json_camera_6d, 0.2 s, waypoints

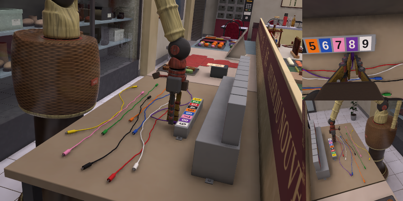R 82 72 1139, -7 94 34, -32 30 -90, 10. Base. Camera 486, 7 -94 -34
{"arm": {"position": [0.082, 0.072, 1.139], "rotation": [0.944, 0.174, -0.281, -0.322, 0.299, -0.898], "gripper": 0.010}, "base": [0.000, 0.000, 0.000]}

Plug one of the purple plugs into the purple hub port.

{"arm": {"position": [0.089, 0.070, 1.135], "rotation": [0.945, 0.168, -0.280, -0.320, 0.301, -0.898], "gripper": 0.000}, "base": [0.000, 0.000, 0.000]}
